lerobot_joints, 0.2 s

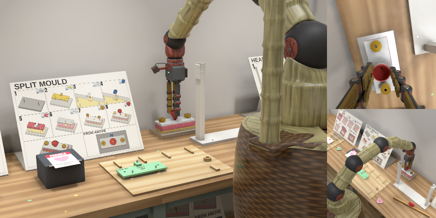R joints 9 50 22 56 0 51 96, 773 -121 96, 0 1 -100, -96 26 0, 38. Torso joints 262. Camera -741 958 604, 80 -54 -26, -56 -83 -1
{"j1.pos": 9.4, "j2.pos": 50.2, "j3.pos": 22.2, "j4.pos": 56.3, "j5.pos": 0.5, "j6.pos": 51.0, "j7.pos": 95.6, "grip.pos": 29, "t1.pos": 262.2}

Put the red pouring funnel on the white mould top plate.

{"j1.pos": 9.4, "j2.pos": 50.5, "j3.pos": 22.4, "j4.pos": 56.2, "j5.pos": 0.5, "j6.pos": 50.6, "j7.pos": 95.6, "grip.pos": 26, "t1.pos": 262.2}
